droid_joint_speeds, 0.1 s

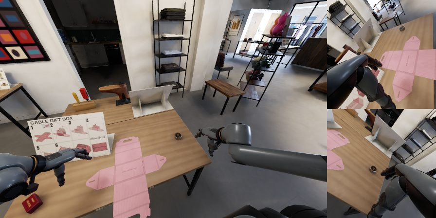R joints -66 90 31 144 33 -40 63, 395 -342 215, 0 0 -100, 100 0 0, 96, tips 17 -13 122, 29 106 123, 6 107 125, -18 107 121. L joints -3 95 -16 134 77 -36 6, 462 271 217, 0 0 -100, -76 64 0, 96, tips 17 13 122, 29 -106 123, 6 -107 125, -18 -107 121. Torso joints 708. Base. Head -18 38. Camera 132 -27 716, 75 -25 -61, -31 -95 0

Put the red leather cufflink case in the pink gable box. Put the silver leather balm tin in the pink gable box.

[0.00, 0.01, 0.00, 0.00, 0.00, 0.00, 0.01, 0.00, 0.000, 0.000, 0.000, 0.000, 0.000, 0.000, 0.000, 0.000, 0.000, 0.000, 0.000, 0.000, 0.01, -0.01, -0.01, -0.01, 0.00, -0.01, -0.01, 0.00, 0.000, 0.000, 0.000, 0.000, 0.000, 0.000, 0.000, 0.000, 0.000, 0.000, 0.000, 0.000, 0.000, 0.032, 0.001, 0.38, 0.00, 0.00]
